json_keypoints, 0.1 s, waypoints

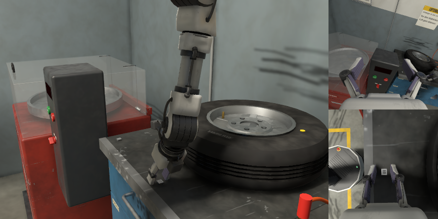R 404 -379 22, 35 36 -87, 72 -70 0, 36. L 582 330 401, 77 -63 -7, -61 -77 19, 96. Camera -298 -596 471, 91 26 -32, 27 -96 0
{"right": {"points": [362.2, -422.1, 125.8, 383.5, -359.6, 21.7, 424.0, -398.9, 21.7]}, "left": {"points": [489.4, 405.9, 409.4, 546.2, 285.3, 412.1, 617.4, 374.1, 389.6]}}

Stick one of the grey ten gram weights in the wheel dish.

{"right": {"points": [362.4, -422.4, 120.7, 383.8, -360.1, 16.6, 424.3, -399.4, 16.7]}, "left": {"points": [490.2, 406.2, 408.9, 546.9, 285.6, 411.6, 618.1, 374.4, 389.2]}}
